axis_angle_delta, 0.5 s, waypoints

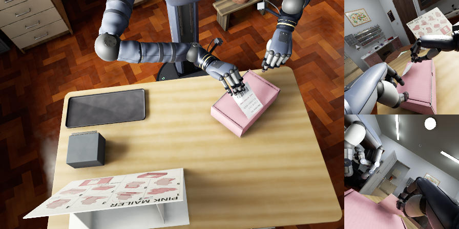R 577 14 138, 72 35 -60, 54 27 80, 0, tips 14 42 124, 20 51 125, 2 51 124, -12 45 120, -28 49 109. L 519 130 142, 16 -35 -92, -85 43 -31, 8, tips 15 -30 124, 15 -62 125, 6 -43 74, -10 -40 66, -22 -39 59. Camera 1003 -280 943, -45 4 -89, 28 95 -10

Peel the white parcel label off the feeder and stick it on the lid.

right position: -1.8 -1.0 -3.0; rotation: -0.40 0.92 -0.01 6.8; thumb: 0.5 2.2 -1.0; index: 0.0 -2.0 -1.0; middle: 0.3 -1.0 -0.6; little: 0.0 0.0 0.0
left position: 7.3 -5.3 -1.5; rotation: 0.37 -0.61 -0.70 5.2; gripper: 0.8; thumb: 0.0 0.0 0.1; index: 0.0 -0.1 0.0; middle: 0.0 0.0 -0.1; ring: 0.0 0.0 0.0; little: 0.0 0.0 0.0
